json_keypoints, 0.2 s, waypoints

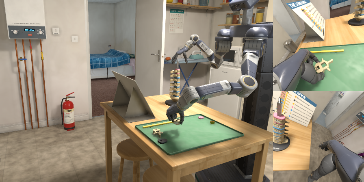R 352 -421 1039, 0 0 -100, 100 0 0, 96, tips 15 -12 123, 21 106 124, 4 106 125, -13 107 122, -28 104 102. L 536 333 806, -24 -26 -93, -75 67 0, 20, tips 15 -22 124, 15 -70 125, 6 -45 63, -10 -43 56, -22 -42 51. Base. Camera 822 1497 1275, -5 -97 -25, -100 5 1
{"right": {"points": [351.8, -421.4, 1158.5, 293.5, -421.3, 1038.7, 409.5, -421.3, 1038.4], "thumb": [15.0, -12.0, 123.1], "index": [21.1, 105.6, 124.2], "middle": [4.0, 106.3, 125.3], "ring": [-12.5, 106.7, 121.6], "little": [-28.1, 104.4, 102.2]}, "left": {"points": [564.2, 364.8, 917.9, 520.6, 346.5, 805.8, 550.4, 319.9, 805.7], "thumb": [14.8, -22.4, 124.3], "index": [15.1, -69.8, 125.3], "middle": [6.5, -44.8, 62.9], "ring": [-10.4, -43.1, 55.6], "little": [-21.9, -41.6, 50.7]}, "base": [0.0, 0.0, 0.000]}

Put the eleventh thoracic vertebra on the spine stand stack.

{"right": {"points": [351.9, -421.2, 1158.6, 293.7, -421.1, 1038.7, 409.7, -421.1, 1038.5]}, "left": {"points": [558.7, 359.8, 885.2, 518.9, 339.2, 773.2, 536.1, 321.4, 773.0], "thumb": [16.0, -39.2, 120.1], "index": [16.9, -52.7, 121.3], "middle": [6.5, -44.3, 63.5], "ring": [-10.3, -42.8, 55.6], "little": [-21.3, -41.1, 51.6]}}
